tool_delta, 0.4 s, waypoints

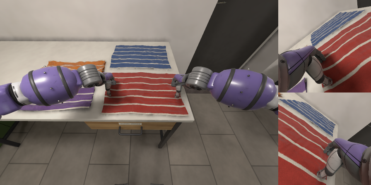R 200 466 383, -2 100 2, 3 -2 100, 65, tips 15 4 124, 21 84 125, 4 84 125, -13 85 122. L -158 466 395, 2 100 1, -3 1 -100, 65, tips 15 -4 124, 21 -84 126, 4 -84 125, -13 -84 121. Base. Head 0 52. Camera 1281, 0 79 62, 100 0 0

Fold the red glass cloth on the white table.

R500499504500500500471t501522499i500489500m500494500r500494500 L499502504500500500471t501479499i500511499m500506499r500506500 E500501
